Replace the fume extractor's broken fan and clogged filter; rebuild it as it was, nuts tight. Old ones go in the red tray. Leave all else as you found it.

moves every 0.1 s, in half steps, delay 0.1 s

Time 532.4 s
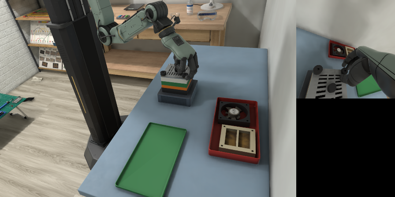C536 R524616446500600500567500426027t519533648i531579650m508579649r487550572e443593519

R499500498501434497500m500501500r500499506
R499502498502432499500r500498505
R500502500503428501500
R500500500503426501500t500502500i500498500m500497500
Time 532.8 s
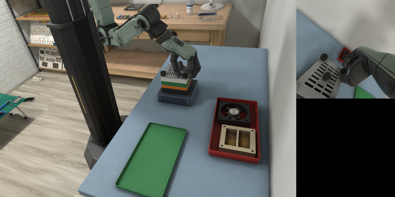C536 R524617445500600500595500469028t519533648i531580650m508580649r487548579e444592514

R499500498503422501500t500504500i500496500m500496500
R499500498501420502500t500504500i500496500m500496500
R501500497503426501500t500504500i500496500m500496500
R502500499503440501500t500501500i500499500m500499500
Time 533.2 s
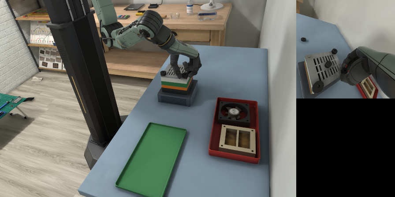C536 R524617445500600499596500528021t519536649i531576650m508576649r487548579e451588502

R500500500503486501500t501512496i499495498m500495498r500501499
R499500503501534502500t503526491i498488496m499490495r500500497
R498498504500564500500t504532487i498484495m499487494r500500496
R499498503500578500500i498484495
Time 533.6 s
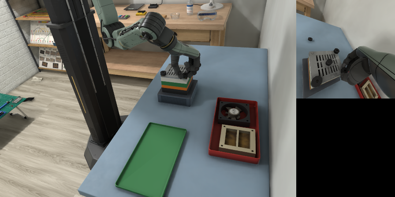C536 R524617445500600500596500527015t519539648i531575649m508572648r487548577e453587498

R502498503500582500500t505529489i497483495m500487495r500500497
R502498503500578500500t504527490i497485495m500488495r500500497
R502498503498574501500t504525491i497487495m500490496r500500497
R502498503498572501500t504521493i498490496m500493497r500501497
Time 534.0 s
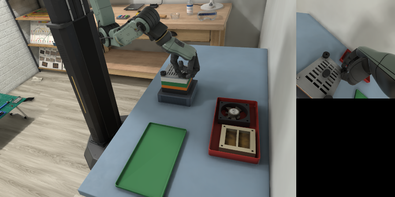C536 R524617445500600501595500468014t519540648i531574650m508572648r487548573e446591511

R502498503497568499500t503516495i498492497m500495498r500501497
R502498503499568498500t503514496i498492498m500496498r500501497
R503498501500568500500t503513496i498492498
R503500501498568501500r500501498
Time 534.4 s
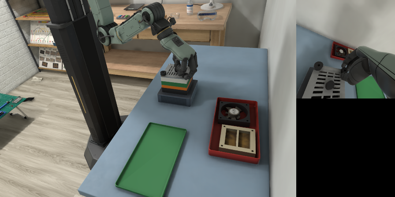C536 R524617445501600501566500425015t519539648i531575650m508573649r487550569e442593519

R503500501498570501500r500502499
R503498501500570500500t503515496m500495498
R503498501500574500500t503516495i498490497m500494498r500501499
R503498501499578503500
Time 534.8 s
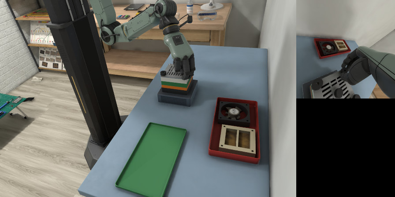C536 R524617446501600500520500402015t519539648i531574650m508573648r487551568e446592519

R504498500499570503500
R504498500501560502500
R503498501500540500500t504515496i499491497m500495498
hold
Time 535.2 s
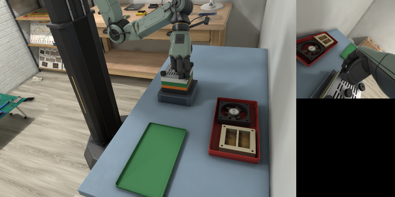C536 R524617446501600500471500404015t518539648i531574650m508573649r487552567e457590515

hold
R502498499501478502500t503513496i498493497
R502500499501454502500t501506498i499497499m500498499
R500498500500438500500t499500500i500500501m500501500
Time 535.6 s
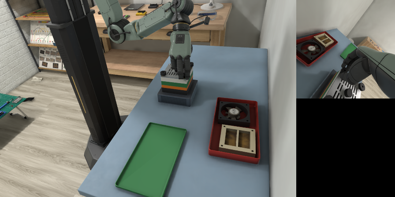C536 R524617446500600500480500402015t519539648i531574649m508572649r487552567e457590515

R500498500499428498500t499500500i501500500
R502500499499426498500t500499500i500500499m500501500
R500500500500428500500i500501500m500501500
R500500500500430500500t500498500i500502500m500502500
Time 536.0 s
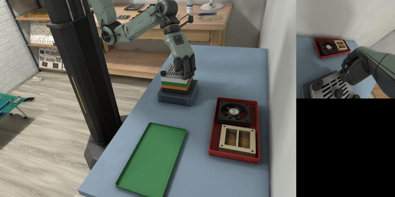C536 R524617445500600500533500405019t519537648i531575649m508574649r487552567e447592519

R500500500501432497500t500496500i500504500m500505500
R500500500501434497500
R497500499500434500500t500498500r500500501
R497500499500434500500r500498506
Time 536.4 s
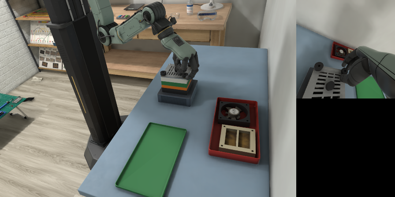C536 R524616446500600500575500434027t519533648i531579650m508579649r487552567e443593519

R499502498502432499500r500497508
R499502498502430499500i499501500r500497508
R499500498500426500500t501502500i499498500m500499501r500499507
R499502498501422502500t501505500i500496500m500497501
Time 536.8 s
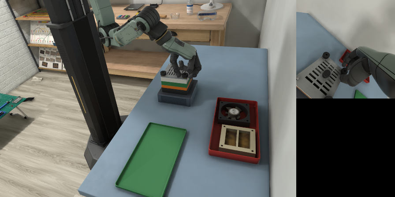C536 R524616445501600500598499481028t519533648i531580650m508579649r487548576e445591512

R499502498503420501500m500496500
R500500500503426501500t500504500i500496500m500495500
R502500499501436502500t500502500i499500500m500499500
R500500500501480502500t501514496i499495498m500495497r500500498
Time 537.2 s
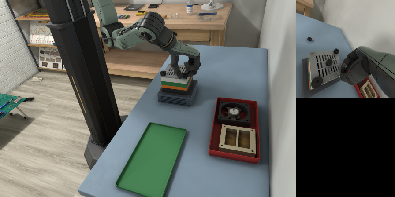C536 R524617445501600500593499538019t520536649i531575650m508575650r487548579e452587499

R498500501501530502500t502526491i498488496m500489495r500500496
R499500503501562502500t503529489i498486496m499488495
R500498504501578502500i498485495m499488495r500500496
R502500503500582500500m500489496r500500497
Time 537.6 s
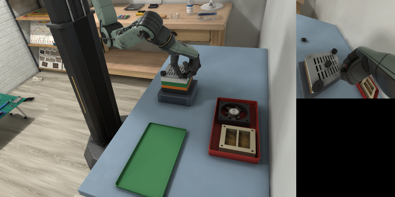C536 R524617445500600500599500514014t519540648i531574649m507572648r487548576e451588501

R502500503500578500500t503524491i498487496m500490496r500500497
R502498503500576500500t503522492i498490497m500492497r500501497
R502500503498572501500t503519493i498491497m500493497r500501497
R502500503498568501500t503517495i498492498m500494498r500501497
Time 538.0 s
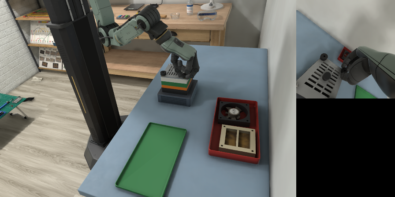C536 R524617445500600501590500456014t519539648i531574649m508572649r487549571e444592514

R501500502498568501500t503515496i498493498m500495498r500501497
R501500502498568501500t503514496i499493498
R504500502500568500500t502512496i499494498m500496498r500502499
R503500501500570500500t502511497
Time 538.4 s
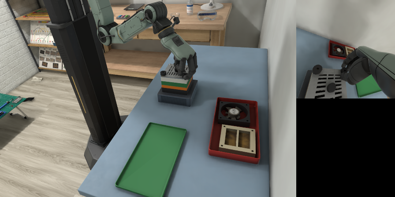C536 R524617445501600500557500418015t519539648i531574650m508572649r487550568e443593519

R503500501498570501500m500496499
R503500501499572503500t503515496i499493498m500495498
R503500501501578502500
R503500501501572502500t501507498i499497499m500498499
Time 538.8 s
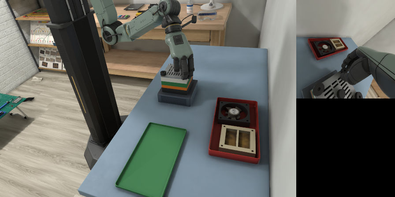C536 R524617446501600500507500400015t519539648i531574650m508572649r487552568e448592518

R503498501499562503500t500499500i499500500m499500500
R503498501499528503500i500501500m500501500
R503500501501482502500t500499500
R498500501500450500500i500501500m501501500
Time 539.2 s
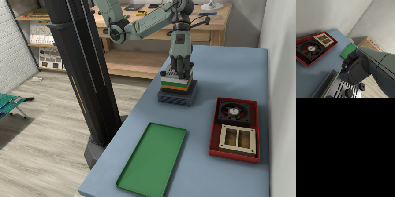C536 R525617446500600500476500403018t519537648i531575650m508574649r487552568e457590515

R498500501500432500500t500498500i500502500m500502500
R500500500500424500500t500496500i500504500m500504500
R502500499499426498500m500504500
R500500500499430498500i500501500
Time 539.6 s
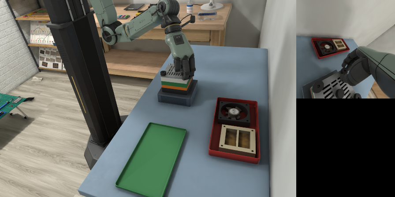C536 R524617446500600500528500404025t518534648i531578650m508577649r487552568e448592518

R497500499500432500500t501499500i500501500m500502500r500498505
R496500500500434500500r500499506
R497500499501434497500m500501501r500499506
R499502498502434499500r500499506
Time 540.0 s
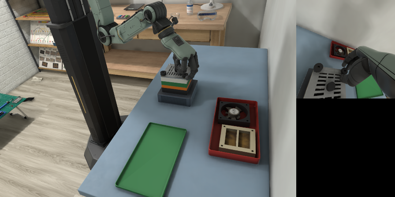C536 R524616446500600500572500430028t519533648i531580650m508580649r487550573e443593519

R499502498500434500500r500498505
R500500500500430500500r500499504
R500500500503428501500m500499500
R499500498503424501500t500504500i500496500m500495500r500500501
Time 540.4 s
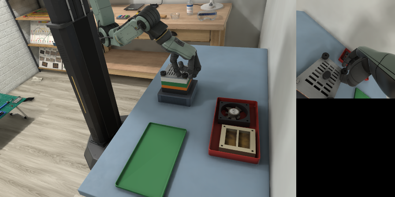C536 R524616445500600499597499476028t519533648i531580650m508580650r487549579e445592513

R499502498503420501500
R499502498503422501500t500504500i500495500m500495500
R499500498501430502500t500503500i500496500
R500498500501460502500t501512496i499495498m500494497r500500499
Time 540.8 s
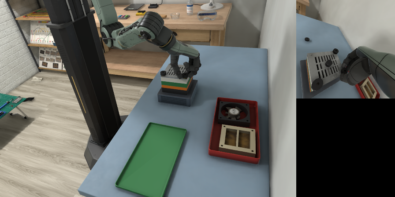C536 R524617445501600500594499534020t520536649i531575650m508575650r487549580e451588500

R501500502503510501500t503527490i498488495m499488494r500500496
R499500503501552502500t504532487i497485494m499486493
R499498503500574500500t503530488m499488494r500500496
R500498504500582500500i498485495m500487495r500500497
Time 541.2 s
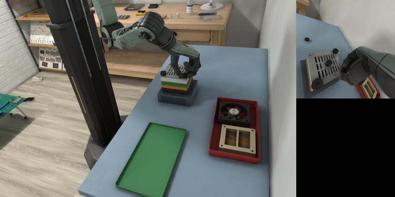C536 R524617445500600500598500520015t519539647i531574649m507572648r487549576e452588500

R500498504500580500500t504528489i498485495m500488495r500500497
R501498502500576500500t504527490i498486495m500488495r500500497
R502498503498574501500t504524491i498487496m500489495r500501497
R502498503498570501500t503522492i498489496m500491496r500501497
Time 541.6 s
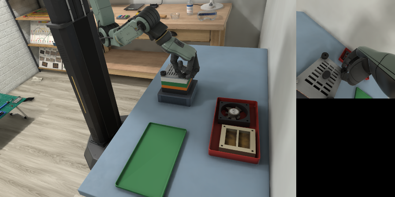C536 R524617445500600501592500462015t519539648i531574649m508572649r487549572e445592513

R502498503498568501500t503520494i498490497m500492497r500501497
R502498503500568500500t503518494i498491497
R502498503499568498500t503517495m500493497r500501498
R504500502498570501500r499502499
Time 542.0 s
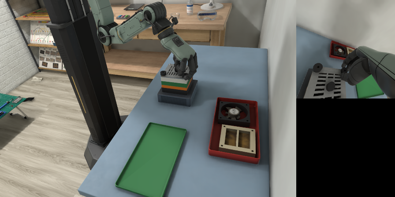C536 R524617445500600501562501421016t519539648i531574649m508573649r487550568e443593519

R504500502498570501500
R503498501498572501500t503519494m499492497
R503498501500576500500t504519494
R503498501500576500500t502513496i499494498m500495498
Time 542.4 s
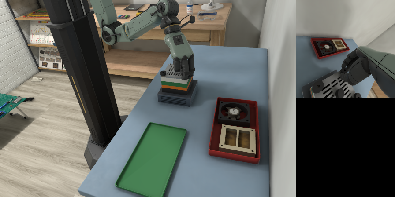C536 R524617446501600500513500401016t519539648i531574649m508573649r486552568e447592519

R503498501499566503500t500503500i500498500m501499500
R503498501499544503500t500499500i500501500m501500500
R503498501500502500500m500501500
R500500500500462500500t501499499
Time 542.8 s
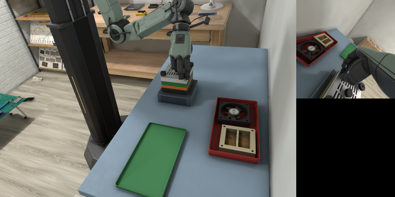C536 R525617446500600500474500403019t518537648i531576650m509574650r486552568e457590515

R500500500500438500500t501499500i500501500m500501500
R500500500500426500500t500497500i500503500m500503500
R500500500499426498500i500503500m500503499
R498500501499430498500i500502500m500503499
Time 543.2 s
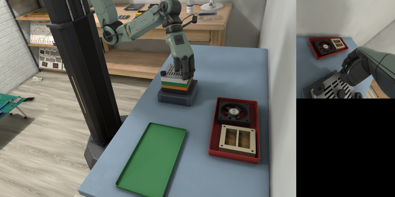C536 R525617446500600500522500403024t519535648i531578649m508577650r486552568e449592518

R497500499499432498500i500499500m500501500r500500501
R497500499500432500500i500500501m500502500r500498505
R499500498502434499500t501499501m500502501r500499506
R499500498501434497500i500501500r500499506
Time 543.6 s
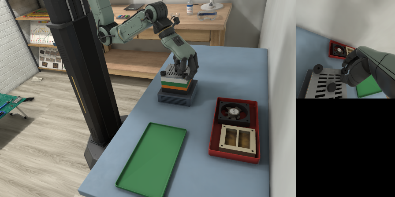C536 R524617446499600500568500427026t519533648i531579650m508579649r486550571e443593519

R499500498502434499500r501499506
R499500498500432500500i500501500r501498505
R499500498500428500500i500501500r500499504
R499500498503424501500r500499502
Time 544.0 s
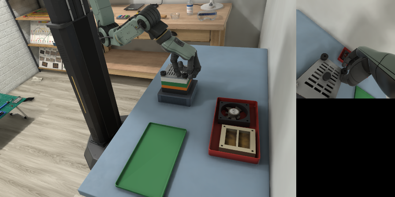C536 R524617445500600499596500471028t519532649i531580650m508580650r487549578e444592514

R499500498503422501500
R499500498503420501500t500503500i500498500m500498500
R500500500503428501500t500506500i500495500m500495500
R500500500501440502500i500495500m500495500
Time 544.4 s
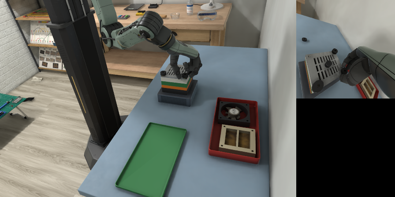C536 R524617445501600500596500529026t519534649i531579650m508579650r487548580e451588501

R500500500501464502500t500501500i500495500m500495500
Rt500508498i499498499m500498499r500500499
Rt501516495i499495498m500495497r500500496
Rt501521493i499493497m499494496
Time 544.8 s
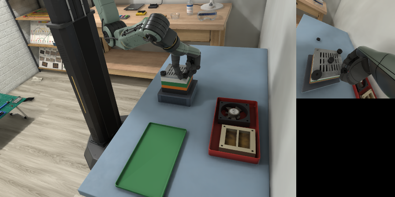C536 R524617445500600500587500549019t520537649i530575650m508575650r487548579e455585494

R500498500500504500500t502521493i499492497m499493497r500500496
R501498502500524500500t502522493i499491497m499492497r500500497
R501498502500546500500t502524491i498489496m500491496r500500497
R501498502500566500500r500501497
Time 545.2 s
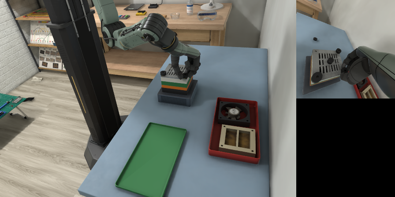C536 R524617445500600500592500538016t520539648i531574649m507574649r487548574e454586496

R501498502500580500500t502523492i498490497r500501497
R501498502500580500500r500501497
R503498501498578501500
R503498501498574501500r500501498
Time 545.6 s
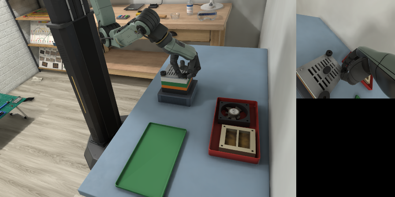C536 R524617445500600501598500483016t519539648i530574649m508575649r487549570e447590508

R503498501497572499500
R503498501497570499500t503521492i499491497r500501498
R503498501499568498500
R502498499500568500500t503521493m499491497r500501499
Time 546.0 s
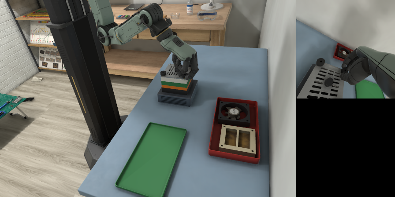C536 R524617446500600501576500435016t519539648i531574649m508575649r487551568e443592518

R502498499498568501500t504522492m499491496
R502498499498570501500t504524492i498490497m500490496
R502498499498570501500i498491497m500490496
R502498499498568501500t504525492i498489497m500488496
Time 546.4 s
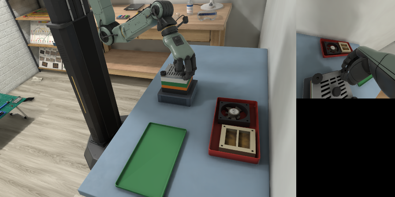C536 R524617446501600500533500406016t519539648i531573649m508575649r487551567e444592520

R502498499500560500500t505524492i498490497
R499498498500546500500
R499498498501524502500t506521493i499492497m499489496
R499498498501508502500t506519494i499494498m499490496
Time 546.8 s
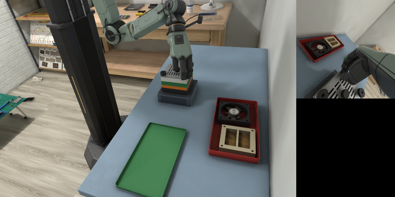C536 R525617446501600500495500400015t517539648i531572649m509575649r487551567e451591517

Rt506517495m499491496
Rt507516495i498495498
R500498500500504500500m500492497
R500498500500518500500
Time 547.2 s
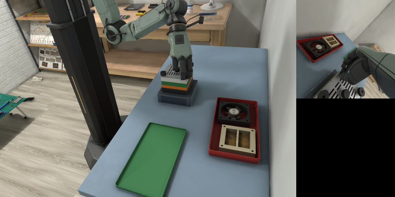C536 R525617446501600500493500400016t518539648i531573649m508575649r487551567e453591517

R500498500500530500500t506517495i499494498
R500498500500534500500t507517495m499491497
R500498500500530500500
R499498498501518502500
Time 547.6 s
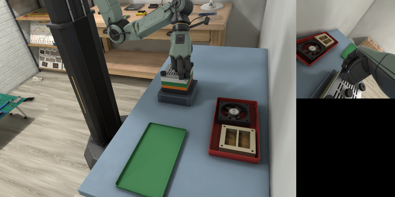C536 R525617446501600500473500404015t518540648i531573649m508575649r487551567e457590515

Rt507516495
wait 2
Rt505510497i499496499m500495498
Rt501502500i500499500m500499500
Rt500499500i500501500m500501500
hold
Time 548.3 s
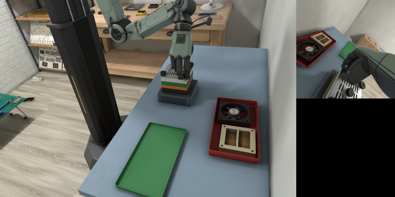C536 R525617446500600500468500405016t518539648i531573649m508575650r487551567e459589514

Ri500501500m500501500
Rt501500500i500501500m500501500
Rt501497500i500504500m500504500
Ri500505500
Rt500497500i500503500m500502500r500500501
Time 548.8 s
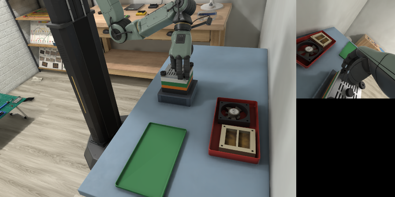C536 R525617446500600500468500405021t518536649i531576649m508577650r487551567e459589514

Rt501498500m500501500r500498506
R500500500500494500500i499501500r500497508
R500500500500474500500t501499500r500498508
R498500501500452500500r500499506
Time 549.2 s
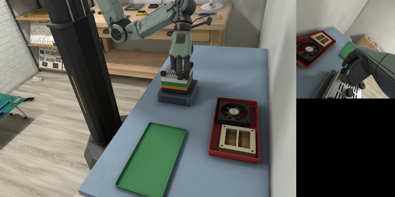C536 R525617445500600500470500405027t519533648i531579649m508580650r487549573e459589514

R498500501499436498500r500500504
R498500501499428498500m501500500
R498500501499426498500r500500501
R499500498499428498500
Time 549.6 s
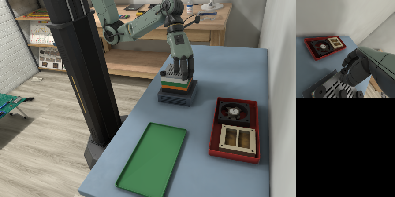C536 R524617446500600500514500401028t519533648i530580649m508580650r487548579e449592518

R499500498499432498500
R498500501499434498500
R498498501502434499500
R499498498502434499500
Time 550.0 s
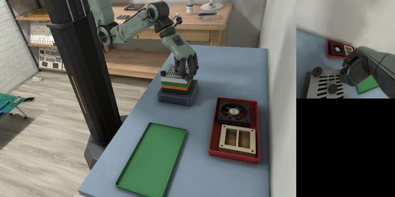C536 R524617446500600500562500422028t519533648i530580649m509580650r487548579e443593520

R501500497501434497500t501500500i500501500m500499500
R501500497499432498500t501504500i500498500m500496500
R499500498500430500500m500495500
R499500498503430501500t500504500m500495500
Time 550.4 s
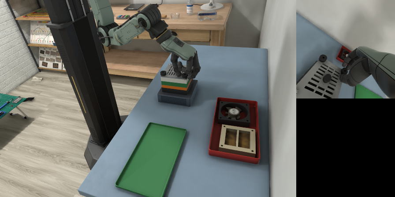C536 R524617445500600500593500462026t520534648i530580649m509578650r487548579e444592514

R500500500503436501500t500503500i500497500
R500500500502462499500t499499500i500497501m500501500
R500500500502506499500
R500500500501544502500t499501500i500501500m500499500
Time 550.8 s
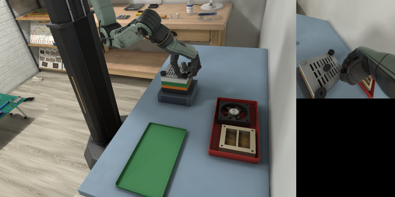C536 R524617445500600500600500505021t520536649i530576650m509575650r487548579e448590505

R499500503500564500500t501516496i499495498m499492497r500500499
R499500503500570500500t503530490i498488496m499485494r500500496
R501500502500570500500t504533486i498485494m499483492
R503498501498570501500t506528489i498487495m499485493r500500496
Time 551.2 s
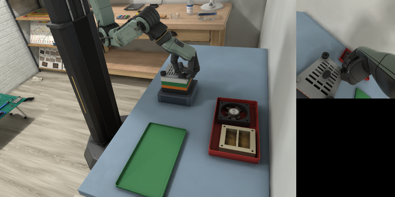C536 R524617445500600501593500464015t518540648i530574649m508574649r487548578e444592514

R502498499497568499500t508523492i498490497m499486495r500500497
R502498499497566499500t509518495i499494499m499489496r500500497
R500498500498568501500t509516496i499495499m499490497r500501497
R500498500500570500500t510515496m500491497r500501497
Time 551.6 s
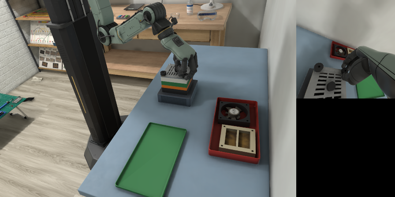C536 R524617446501600500563500423014t514540648i531573649m508574650r487548573e443593519

R502500499500570500500t510513497i498495499m500492497r500501497
R503500501501570502500t511509498i499497499m500494498r500501497
R504498502501562502500t511507498i499498499m499496498
R505498501500548500500t510505499i499498499m500499499r500502499
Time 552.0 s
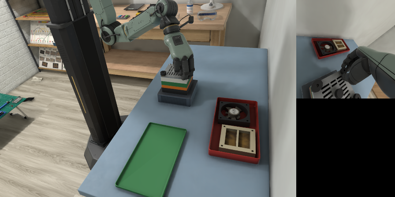C536 R524617445501600500516500401013t513540648i531574650m508571649r487550569e448592519

R505498501500526500500t509503500i499498500r500501500
Rt506507499i499497499r500500501
R502500499501500502500t505511497i498494498m500495498
Rt505512497m500494498
